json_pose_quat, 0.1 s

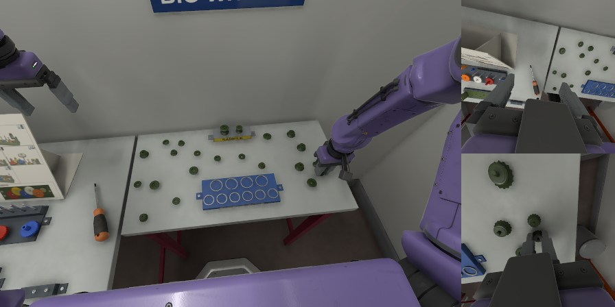R 422 -352 20, 0 -1 -100, 1 -100 1, 18. L 521 386 292, 0 0 -100, 0 -100 0, 94. Base. Head -6 57. Camera 120 -7 636, 55 -6 -83, -10 -99 0
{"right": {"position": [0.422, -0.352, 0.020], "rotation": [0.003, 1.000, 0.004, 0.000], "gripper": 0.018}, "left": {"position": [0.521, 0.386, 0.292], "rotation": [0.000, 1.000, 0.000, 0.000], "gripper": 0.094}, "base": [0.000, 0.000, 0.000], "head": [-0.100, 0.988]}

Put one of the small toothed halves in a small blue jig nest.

{"right": {"position": [0.421, -0.347, 0.032], "rotation": [0.003, 1.000, 0.005, 0.000], "gripper": 0.000}, "head": [-0.101, 0.988]}
